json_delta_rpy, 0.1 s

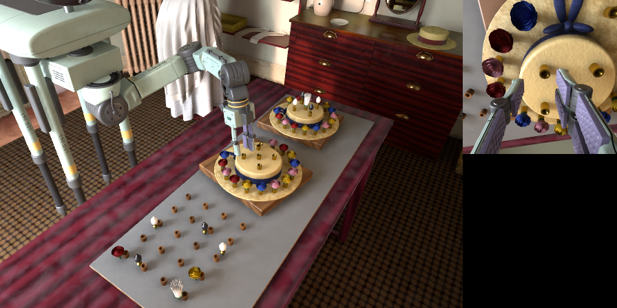R 685 150 951, 17 -4 -99, 24 97 1, 39. Base. Camera 1152 -604 1639, -44 64 -63, 82 57 1

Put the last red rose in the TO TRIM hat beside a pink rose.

{"arm": {"position": {"x": -4.4, "y": -22.7, "z": -1.2}, "rotation": {"roll": 0.1, "pitch": 0.1, "yaw": 0.3}}}
